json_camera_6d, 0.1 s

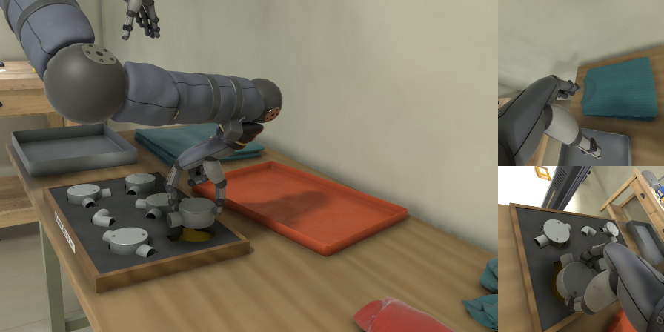R -92 71 895, -3 95 32, -97 -10 21, 57, tips 16 10 124, 24 83 125, 6 82 125, -10 43 56, -22 42 51. L -271 -331 1263, -4 95 32, -45 27 -85, 96, tips 15 12 123, 21 -106 124, 4 -106 125, -13 -107 122, -28 -104 102. Base. Camera 433, 4 -95 -32
{"right": {"position": [-0.092, 0.071, 0.895], "rotation": [-0.233, 0.306, -0.923, -0.972, -0.104, 0.211], "gripper": 0.057, "thumb": [0.016, 0.010, 0.124], "index": [0.024, 0.083, 0.125], "middle": [0.006, 0.082, 0.125], "ring": [-0.010, 0.043, 0.056], "little": [-0.022, 0.042, 0.051]}, "left": {"position": [-0.271, -0.331, 1.263], "rotation": [0.890, 0.177, -0.420, -0.454, 0.265, -0.851], "gripper": 0.096, "thumb": [0.015, 0.012, 0.123], "index": [0.021, -0.106, 0.124], "middle": [0.004, -0.106, 0.125], "ring": [-0.013, -0.107, 0.122], "little": [-0.028, -0.104, 0.102]}, "base": [0.000, 0.000, 0.000]}

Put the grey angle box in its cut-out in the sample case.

{"right": {"position": [-0.092, 0.073, 0.896], "rotation": [-0.240, 0.302, -0.923, -0.970, -0.110, 0.216], "gripper": 0.042, "thumb": [0.016, 0.031, 0.122], "index": [0.023, 0.071, 0.124], "middle": [0.006, 0.072, 0.123], "ring": [-0.010, 0.043, 0.056], "little": [-0.021, 0.041, 0.052]}, "left": {"position": [-0.271, -0.331, 1.263], "rotation": [0.890, 0.177, -0.420, -0.454, 0.266, -0.850], "gripper": 0.096, "thumb": [0.015, 0.012, 0.123], "index": [0.021, -0.106, 0.124], "middle": [0.004, -0.106, 0.125], "ring": [-0.013, -0.107, 0.122], "little": [-0.028, -0.104, 0.102]}, "base": [0.000, 0.000, 0.000]}
